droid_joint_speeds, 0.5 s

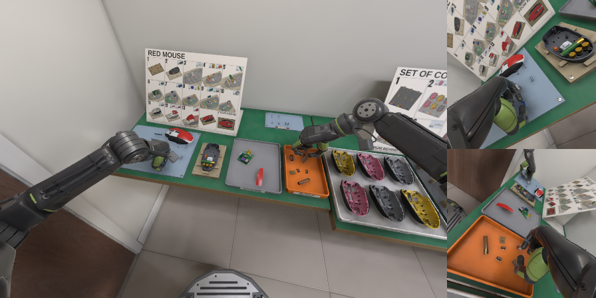R joints 60 58 -60 85 104 -71 -56, 497 -285 44, 0 -1 -100, 28 96 -1, 6, tips 17 32 107, 18 62 108, 6 44 74, -10 40 66, -22 39 60. L joints 43 49 -52 114 36 -78 41, 490 215 7, -1 11 -99, -98 17 3, 1, tips 18 -34 106, 19 -58 107, 7 -44 69, -10 -40 61, -21 -40 55. Torso joints 381. Base. Head 0 48. Camera 101 -1 523, 67 0 -74, 0 -100 0

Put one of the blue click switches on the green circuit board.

[0.00, 0.00, 0.00, 0.00, 0.00, 0.00, 0.00, 0.95, 0.000, 0.000, 0.000, 0.000, 0.000, 0.000, 0.000, 0.000, 0.000, 0.000, 0.000, 0.000, 0.000, 0.000, 0.000, 0.07, 0.00, 0.04, 0.04, 0.08, -0.10, -0.02, 1.00, 0.000, 0.000, 0.000, 0.000, 0.000, 0.000, 0.000, 0.000, -0.003, 0.000, -0.002, -0.002, 0.000, -0.002, -0.002, 0.000, 0.000, 0.000, 0.000, 0.00, 0.00]
